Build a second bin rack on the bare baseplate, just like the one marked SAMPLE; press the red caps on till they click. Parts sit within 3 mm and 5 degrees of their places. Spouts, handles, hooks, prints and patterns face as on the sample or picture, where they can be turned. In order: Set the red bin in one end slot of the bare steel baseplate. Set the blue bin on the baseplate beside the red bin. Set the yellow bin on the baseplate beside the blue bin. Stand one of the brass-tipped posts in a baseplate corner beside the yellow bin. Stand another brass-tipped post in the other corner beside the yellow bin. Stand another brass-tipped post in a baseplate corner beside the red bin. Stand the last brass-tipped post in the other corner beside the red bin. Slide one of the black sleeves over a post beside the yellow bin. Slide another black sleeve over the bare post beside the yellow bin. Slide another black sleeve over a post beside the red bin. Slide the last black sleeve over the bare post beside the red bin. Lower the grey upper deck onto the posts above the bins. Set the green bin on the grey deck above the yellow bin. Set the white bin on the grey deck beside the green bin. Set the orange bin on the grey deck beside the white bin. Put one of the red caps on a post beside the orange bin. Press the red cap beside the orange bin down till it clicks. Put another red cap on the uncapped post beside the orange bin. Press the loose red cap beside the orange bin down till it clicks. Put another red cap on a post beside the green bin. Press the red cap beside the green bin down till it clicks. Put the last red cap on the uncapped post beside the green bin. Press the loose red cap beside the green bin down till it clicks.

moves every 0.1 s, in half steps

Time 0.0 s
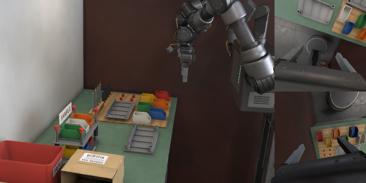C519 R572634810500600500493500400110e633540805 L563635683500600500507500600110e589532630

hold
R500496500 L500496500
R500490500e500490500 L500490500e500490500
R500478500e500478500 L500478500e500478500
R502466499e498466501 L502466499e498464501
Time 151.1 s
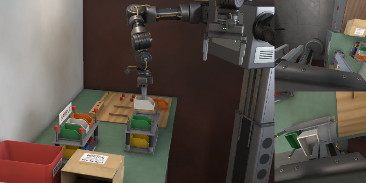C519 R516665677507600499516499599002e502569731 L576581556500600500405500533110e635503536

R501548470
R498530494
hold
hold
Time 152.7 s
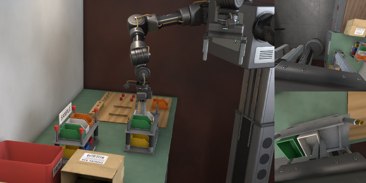C519 R515681673507600499516500599002e504580725 L576581557500600500405500533110e635503536

R500500500500500500515
hold
hold
hold
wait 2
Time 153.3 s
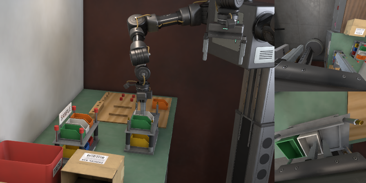C519 R515681673507600499516500599017e504580725 L576581557500600500405500533110e635503536

R501480502
R501458504e493466507
R503436522499500498500e489452527
R510434546499500496507e489452551
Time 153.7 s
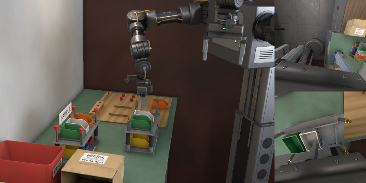C519 R516672675508600498516500599017e503574727 L576581556500600500405500533110e634503536

R519460580500500493500e493470585
R525494602499500491500e501492599
R527518615498500490500
R528526617499500488500
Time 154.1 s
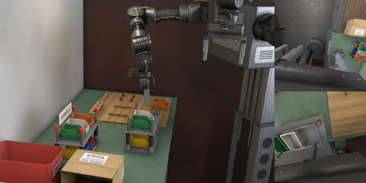C519 R521671695514599497516501599024e503571746 L576581557500600500405500533110e635503536

R527526615499500488500
R527526613500500490500
R528526614499500491500
R530526613498500490500
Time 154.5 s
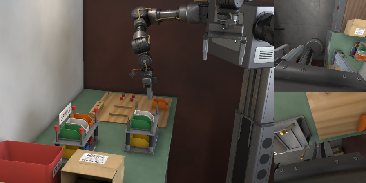C519 R527676718520598496516500599024e509574769 L576581556500600500405500533110e635503536

R529528616499500488500
R525526614500500490500e548496591
R527526615499500491500e553492587
R527526613498500490500
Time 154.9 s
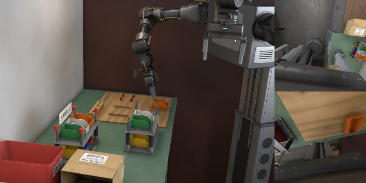C519 R533681741527596495516501599024e520574788 L576581557500600500405500533110e635503536

R528526614499500488500
R528526614500500490500e560504568
R525526614499500491500e561504563
R527528615499500491500
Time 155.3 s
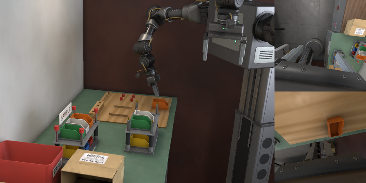C519 R539687764534594494516500599024e532575802 L576581557500600500405500533110e635503536

R527528613499500491500
R526530604499500491500
R520530581500500493500
R513528554501500494500
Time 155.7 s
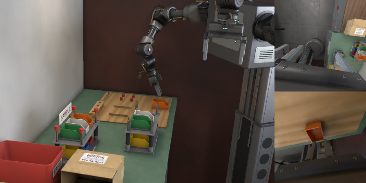C519 R544693783539592493516500599024e540575808 L576581557500600500405500533110e634503536

R505520525
hold
hold
hold
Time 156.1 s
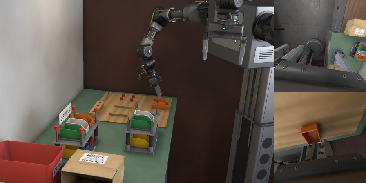C519 R545695785540591494516500599024e539576808 L576581557500600500405500533110e634503536

hold
R500510500
R500522500
R501538502500498500500
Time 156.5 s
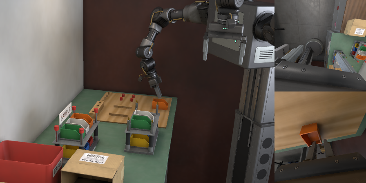C519 R545697785540591494516500599024e539578807 L576581557500600500405500533110e634503536

R500544500
R500540500
R500530500
hold
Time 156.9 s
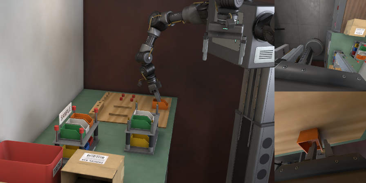C519 R545705785540591494515500599024e536583803 L576581557500600500405500533110e634503536

hold
R500500500
R500500500500500500476
hold
hold
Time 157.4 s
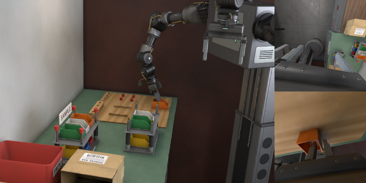C519 R545705785540591494515500599016e536583803 L576581557500600500405500533110e634503536

hold
hold
hold
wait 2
R496486488
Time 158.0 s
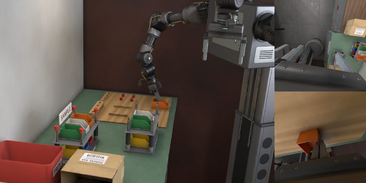C519 R545705785540591494515500599002e536583803 L576581557500600500405500533110e634503536

R493470473
R487454443
R480446419
R476440402
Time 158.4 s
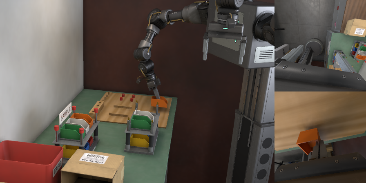C519 R541696773540592494515500599002e535580803 L576581557500600500405500533110e634503536

R475440401
R475442401
R475442401
R476440399
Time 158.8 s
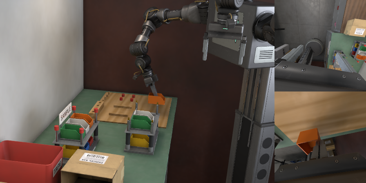C519 R536684753540592494515500599002e528577797 L576581557500600500405500533110e634503536

R476440399e457484452
R476440399e453482443
R475442401e453480440
R475442401e454482434
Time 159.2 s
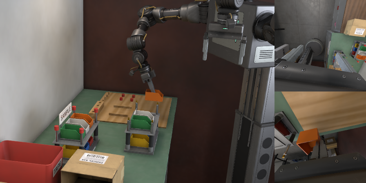C519 R530672733540591494515500599002e519574786 L576581557500600500405500533110e634503536

R476442402e457478435
R476440399
R478440401
R474440399
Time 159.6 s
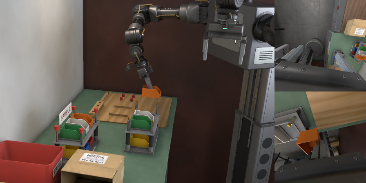C519 R525660713540591494515500599002e510570773 L576581557500600500405500533110e635503537

R474446399
R475472398
R476504402
R482552425
